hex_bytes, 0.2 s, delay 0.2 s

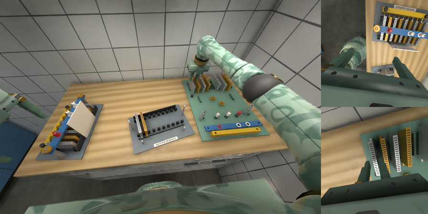R 206 422 549, -1 98 18, 100 0 9, 24. L -363 269 115, 0 100 1, 8 -1 100, 110. Base. Camera 517, 0 79 61, 100 0 0

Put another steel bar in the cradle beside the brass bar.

7E28008BB800800800C7D800800800800800800000800800800
